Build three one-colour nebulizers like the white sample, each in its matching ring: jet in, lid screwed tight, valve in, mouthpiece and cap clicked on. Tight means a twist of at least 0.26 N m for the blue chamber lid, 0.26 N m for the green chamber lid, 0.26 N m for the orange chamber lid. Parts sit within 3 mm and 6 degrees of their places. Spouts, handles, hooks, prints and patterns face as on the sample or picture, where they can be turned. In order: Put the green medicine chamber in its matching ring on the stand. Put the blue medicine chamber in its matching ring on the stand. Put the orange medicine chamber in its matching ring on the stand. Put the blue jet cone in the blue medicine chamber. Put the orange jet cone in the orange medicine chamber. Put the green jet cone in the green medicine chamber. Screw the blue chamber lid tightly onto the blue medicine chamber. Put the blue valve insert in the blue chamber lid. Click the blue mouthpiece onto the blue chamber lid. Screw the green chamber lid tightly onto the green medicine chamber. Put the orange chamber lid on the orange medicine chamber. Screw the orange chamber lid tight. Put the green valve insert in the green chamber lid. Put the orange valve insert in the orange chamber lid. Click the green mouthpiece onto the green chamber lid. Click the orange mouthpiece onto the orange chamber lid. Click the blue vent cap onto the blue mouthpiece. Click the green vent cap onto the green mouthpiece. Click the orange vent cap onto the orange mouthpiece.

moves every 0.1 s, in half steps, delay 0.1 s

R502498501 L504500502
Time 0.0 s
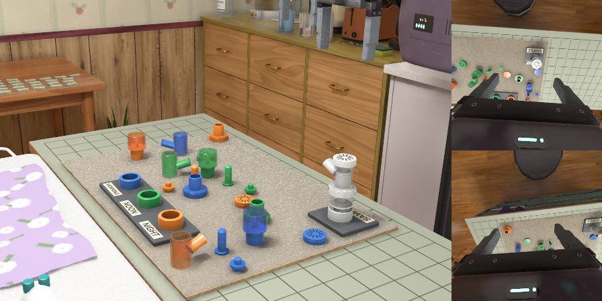C520 R545545605500600500548500413110e567470679 L554546513500600500549500413110e630474525

B503499503
B510495511
B519490522
B528486532
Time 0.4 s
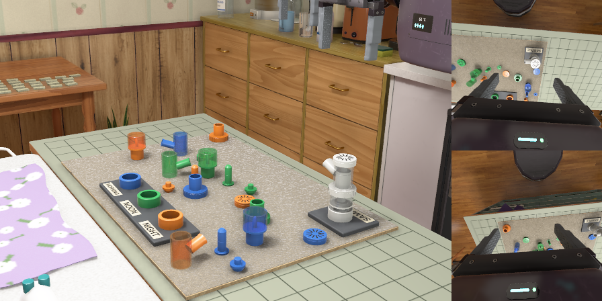C520 R543545603500600500550500414110e564469677 L554545511500600500551500414110e629474525

B536483539
R497502501 L496500500 B541481545
B544480549
B544481549
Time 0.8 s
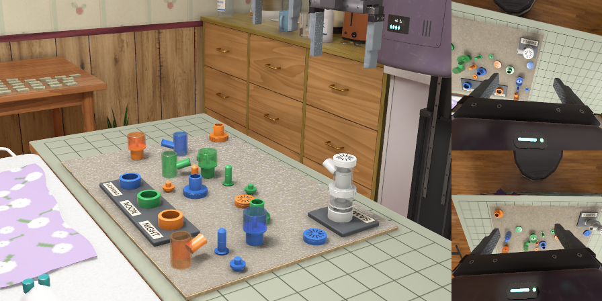C520 R527546587501600500561500421110e542470665 L549546497500600500561500421110e623475521

B542482546
B537483542
B531485536
B523489527
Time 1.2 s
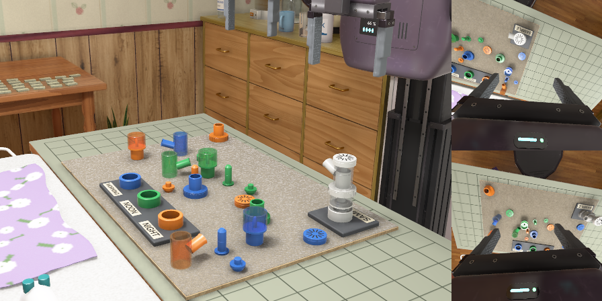C520 R514546568501600500571500430110e517470646 L548546481500600500571500430110e619474516

B514493516
hold
hold
hold
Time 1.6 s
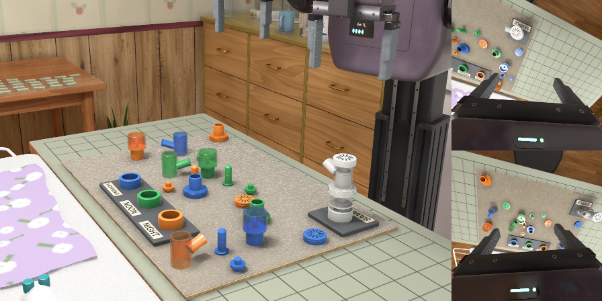C520 R510546562501600500574500433110e508469639 L549546477500600500574500433110e618474513

hold
hold
hold
hold
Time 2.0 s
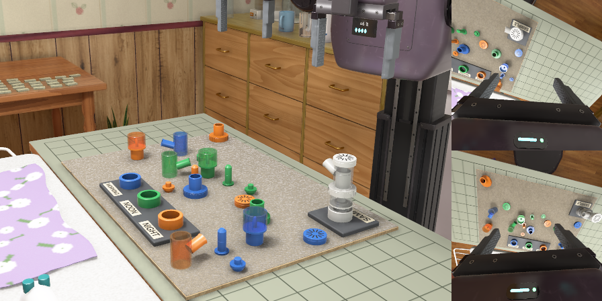C520 R511545562500600500574500433110e508470638 L549546477500600500574500433110e617474513

hold
hold
hold
R500504500500492500460 L507508493500504500500
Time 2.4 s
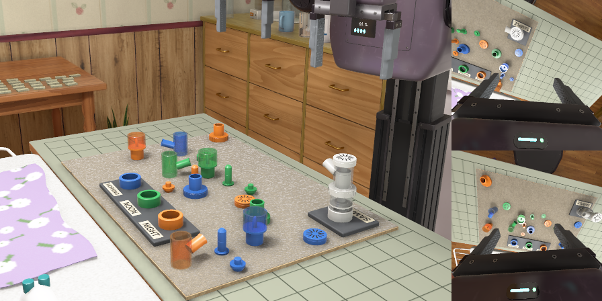C520 R511545562500600500574500433110e508470639 L549546477500600500574500433110e617474513

R496512499501482499460 L512520481500508500500
R494522497501468499460 L522538466500514500500
R494532497501452499500 L530550454500520500500
R491542497504436499460e498502479 L532550456500518500500
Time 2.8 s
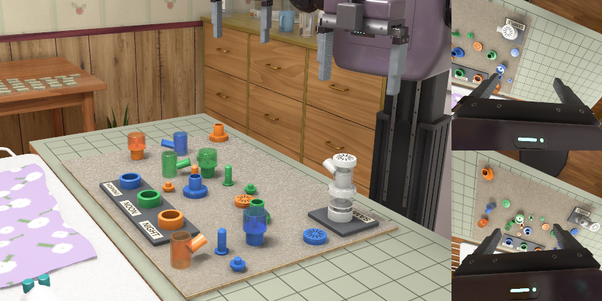C520 R510549561501600501585499448097e507470637 L552552471500600500568500427110e618476511

R486548497506426500468e492508470 L525544466500514500500
R484550499503422500500e484516468 L515530481499510501500
R484552499503420500500e485516469 L507516496
R483552500504418501500e482520466 L503504503
